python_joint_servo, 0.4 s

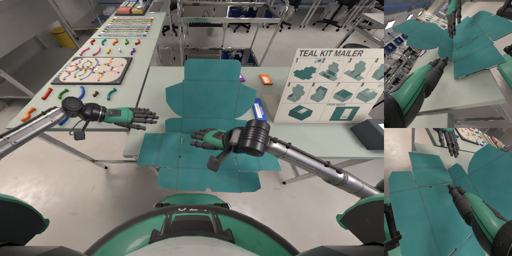R joints 25 50 -50 142 35 -80 33, 302 -70 829, -16 -5 -99, 79 60 -16, 29, tips 55 104 74, 27 143 97, 4 153 103, -18 144 98, -40 123 85. L joints 21 67 -31 101 110 -55 -71, 430 245 801, 6 -19 -98, -25 95 -20, 30, tips 56 -104 74, 27 -143 97, 4 -154 102, -17 -145 97, -40 -124 84. Torso joints 244. Base. Head 0 50. Camera 129 0 1282, 54 0 -84, 0 -100 0
right.servo_j([0.437, 0.871, -0.868, 2.470, 0.604, -1.388, 0.579])
right.gripper.move(0.029)
right.move_thumb(0.055, 0.104, 0.074)
right.move_index(0.027, 0.143, 0.097)
right.move_middle(0.004, 0.153, 0.103)
right.move_ring(-0.018, 0.144, 0.098)
right.move_little(-0.040, 0.123, 0.085)
left.servo_j([0.367, 1.171, -0.548, 1.771, 1.925, -0.957, -1.244])
left.gripper.move(0.030)
left.move_thumb(0.056, -0.104, 0.074)
left.move_index(0.027, -0.143, 0.097)
left.move_middle(0.004, -0.154, 0.102)
left.move_ring(-0.017, -0.145, 0.097)
left.move_little(-0.040, -0.124, 0.084)
torso.move(0.244)
base.move(0.000, 0.000, 0.000)
head.move(-0.001, 0.873)

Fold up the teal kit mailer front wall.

right.servo_j([0.279, 1.303, -0.662, 2.476, 1.074, -0.877, 0.216])
right.move_index(0.026, 0.143, 0.097)
right.move_middle(0.004, 0.153, 0.102)
left.servo_j([0.368, 1.169, -0.548, 1.768, 1.925, -0.959, -1.246])
left.move_middle(0.004, -0.154, 0.101)
left.move_little(-0.041, -0.125, 0.083)
